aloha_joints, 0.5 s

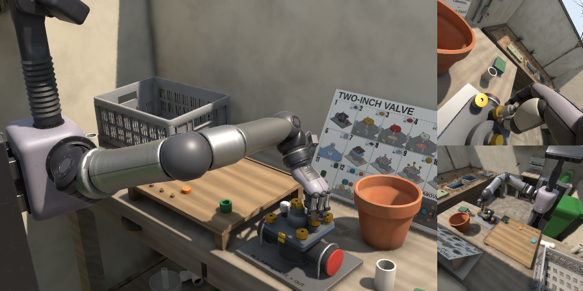R joints 137 59 37 91 78 93 -68, 490 -415 147, 0 1 -100, 0 -100 -1, 10, tips 12 23 104, 13 55 106, 5 37 56, -8 34 51. Torso joints 772. Base. Camera -179 -1133 768, 47 78 -42, 85 -53 -4
[2.391, 1.029, 0.645, 1.595, 1.359, 1.627, -1.193, 0.12, 0.012, 0.023, 0.104, 0.013, 0.055, 0.106, 0.005, 0.037, 0.056, -0.008, 0.034, 0.051, 0.772, 0.000, 0.000, 0.000]

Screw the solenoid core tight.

[2.669, 1.497, 0.611, 1.798, 1.258, 1.182, -2.433, 0.11, 0.012, 0.024, 0.104, 0.013, 0.055, 0.106, 0.005, 0.037, 0.058, -0.008, 0.034, 0.053, 0.772, 0.000, 0.000, 0.000]
